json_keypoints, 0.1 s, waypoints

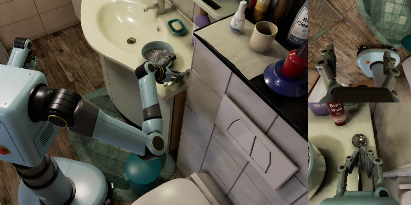R 512 -561 822, 56 -61 -56, -71 -70 4, 6. L 488 241 629, -7 0 -100, 0 -100 0, 104. Camera -391 -639 1827, 58 13 -81, 23 -97 0
{"right": {"points": [444.8, -488.3, 890.0, 521.4, -552.1, 821.9, 503.2, -570.0, 823.0]}, "left": {"points": [496.7, 240.7, 748.6, 488.5, 179.1, 628.7, 488.5, 303.1, 629.1]}}

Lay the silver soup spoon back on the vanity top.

{"right": {"points": [444.8, -488.6, 888.1, 535.4, -537.9, 818.4, 488.3, -584.3, 821.3]}, "left": {"points": [496.4, 240.9, 748.7, 488.6, 179.2, 628.8, 488.5, 303.2, 629.1]}}
